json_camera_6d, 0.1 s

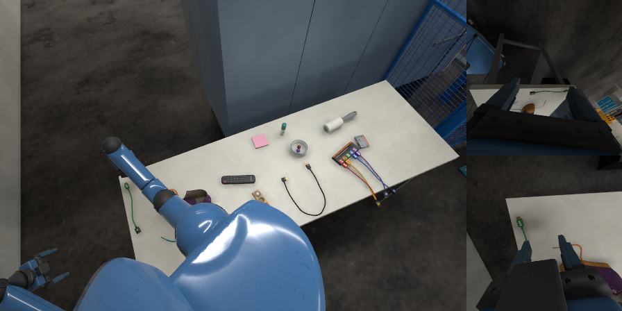R -478 72 1252, 4 49 87, 87 -45 21, 56. L -681 420 1023, 19 1 98, -51 -86 11, 94. Base. Camera 1250, -4 -49 -87
{"right": {"position": [-0.478, 0.072, 1.252], "rotation": [-0.492, -0.751, 0.440, 0.869, -0.447, 0.210], "gripper": 0.056}, "left": {"position": [-0.681, 0.420, 1.023], "rotation": [-0.841, 0.518, 0.156, -0.506, -0.855, 0.111], "gripper": 0.094}, "base": [0.000, 0.000, 0.000]}

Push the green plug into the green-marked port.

{"right": {"position": [-0.478, 0.071, 1.252], "rotation": [-0.492, -0.751, 0.440, 0.869, -0.447, 0.211], "gripper": 0.056}, "left": {"position": [-0.681, 0.420, 1.023], "rotation": [-0.841, 0.518, 0.156, -0.506, -0.855, 0.112], "gripper": 0.094}, "base": [0.001, 0.003, 0.007]}
